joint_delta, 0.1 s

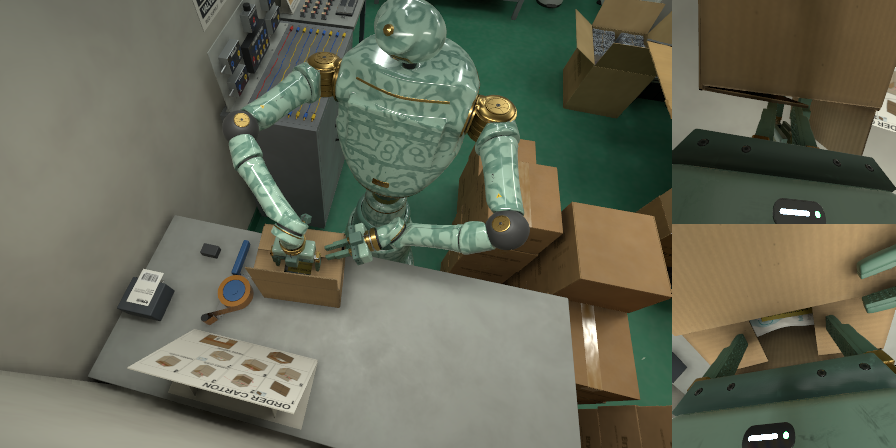R joints 99 24 -114 84 119 -80 66, 512 -129 192, 5 0 -100, -27 96 -1, 110. L joints 90 24 -127 111 -25 -40 129, 445 -54 208, 49 -81 -33, 86 50 7, 20. Torso joints 449. Base. Camera 821 148 1148, -44 -21 -87, -40 92 -2

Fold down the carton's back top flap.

R499500500499501501498501 L489477491510521460505480 T499 B500500500
